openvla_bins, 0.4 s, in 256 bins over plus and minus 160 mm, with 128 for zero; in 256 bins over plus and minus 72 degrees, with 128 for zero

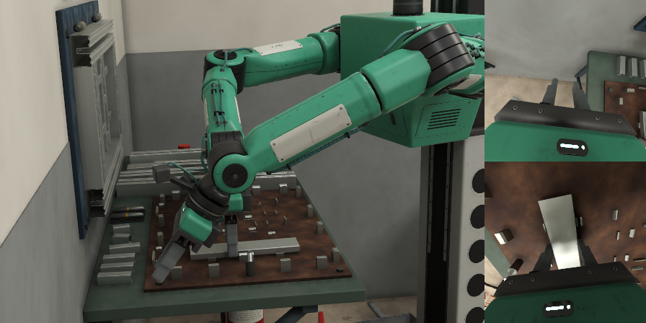R -22 176 1467, 4 97 25, -9 -25 96, 50. L -133 176 1159, -56 81 20, -3 -26 97, 31. Base. Camera 563, -4 -97 -26

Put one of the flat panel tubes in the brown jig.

128 129 128 128 128 128 95 128 128 128 128 128 128 71 128 128 128
